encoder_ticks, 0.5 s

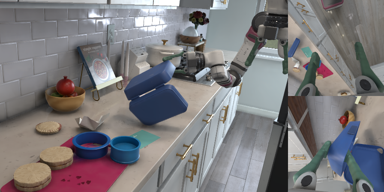R joints 7 17 107 -47 -66 -25, 476 -456 260, 63 -76 -19, -2 22 -97, 29. L joints 93 -1 28 -161 114 -152, 538 -41 348, 0 0 -100, 0 100 0, 100. Torso joints 928. Camera 1454 199 518, -75 -58 -33, -63 77 8
2132,2239,3269,1512,1295,1766,29,3111,2032,2363,218,3346,314,100,928

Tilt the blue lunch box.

2042,2194,3152,1274,1359,2256,19,3112,2032,2361,218,3345,314,100,928
